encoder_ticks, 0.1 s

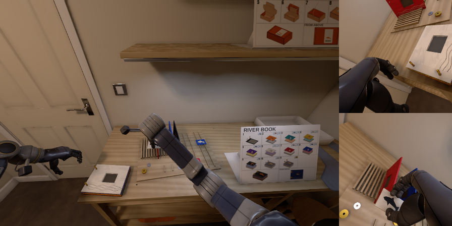R joints -12 51 -33 88 1 -106 44, 532 25 203, 0 0 -100, 100 -5 0, 28, tips 16 25 124, 23 66 124, 6 71 125, -10 43 56, -22 42 51. L joints 72 64 -65 67 87 -80 -59, 505 438 117, 0 0 -100, -72 70 0, 64, tips 15 -7 125, 24 -86 125, 6 -86 125, -10 -41 66, -21 -39 60. Torso joints 606. Base. Camera 122 -7 665, 82 -9 -57, -11 -99 0
1915,2633,1678,3053,2057,844,2543,28,16,25,124,23,66,124,6,71,125,-10,43,56,-22,42,51,2873,2771,1305,2807,3039,1138,1377,64,15,-7,125,24,-86,125,6,-86,125,-10,-41,66,-21,-39,60,606,0,0,2048

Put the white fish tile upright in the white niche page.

1827,2665,1666,2985,2034,839,2625,13,16,33,122,23,65,124,6,64,123,-11,42,57,-22,42,51,2873,2771,1305,2807,3039,1138,1376,63,15,-8,125,24,-86,125,6,-86,125,-10,-41,65,-21,-39,60,606,0,0,2048
